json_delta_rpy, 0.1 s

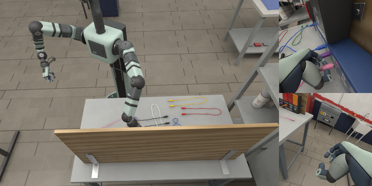R 402 -289 155, -11 41 -91, 97 26 0, 10, tips 14 24 91, 15 55 92, 5 37 63, -9 34 56. L 495 596 36, 50 25 -83, 56 -82 10, 2, tips 11 -29 90, 15 -48 92, 5 -38 53, -8 -37 47. Base. Camera 883 791 1247, -51 -30 -81, -48 88 -3

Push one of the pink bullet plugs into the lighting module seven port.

{"left": {"position": {"x": 1.9, "y": 0.4, "z": -0.3}, "rotation": {"roll": 0.3, "pitch": -0.4, "yaw": 0.3}, "grip": 0.00}}
